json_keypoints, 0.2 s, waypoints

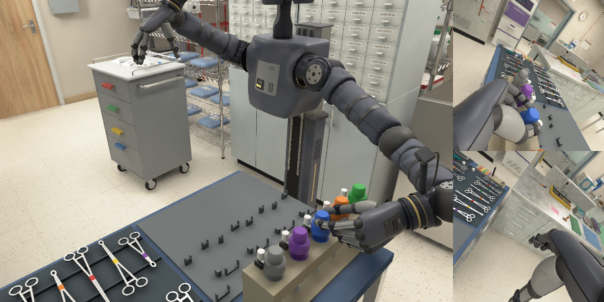R 540 6 393, 0 0 -100, 100 0 0, 96, tips 15 -12 123, 21 106 124, 4 106 125, -13 107 122, -28 104 102. L 488 608 171, 28 -89 -36, -95 -30 0, 15, tips 17 -25 124, 16 -66 125, 6 -45 63, -10 -43 56, -22 -42 51. Base. Camera 924 927 590, -49 -74 -46, -83 56 -3
{"right": {"points": [540.6, 6.0, 513.3, 482.5, 6.0, 393.3, 598.5, 5.9, 393.2], "thumb": [14.9, -12.0, 123.1], "index": [21.1, 105.6, 124.2], "middle": [3.9, 106.3, 125.3], "ring": [-12.5, 106.7, 121.6], "little": [-28.1, 104.4, 102.2]}, "left": {"points": [454.1, 714.7, 214.6, 471.2, 602.6, 171.4, 505.0, 613.3, 171.6], "thumb": [17.0, -25.1, 124.3], "index": [16.2, -66.4, 125.2], "middle": [6.2, -44.7, 63.1], "ring": [-10.1, -43.3, 55.6], "little": [-22.0, -42.1, 50.5]}, "base": [0.0, 0.0, 0.000]}

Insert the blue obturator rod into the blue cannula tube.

{"right": {"points": [540.4, 6.0, 513.4, 482.3, 6.0, 393.5, 598.3, 6.0, 393.4]}, "left": {"points": [451.8, 712.2, 243.2, 466.9, 599.5, 200.1, 505.0, 611.6, 200.3], "thumb": [17.0, -21.1, 124.3], "index": [16.2, -70.4, 125.2], "middle": [6.2, -43.7, 66.1], "ring": [-10.1, -42.4, 57.6], "little": [-22.0, -41.1, 51.5]}}
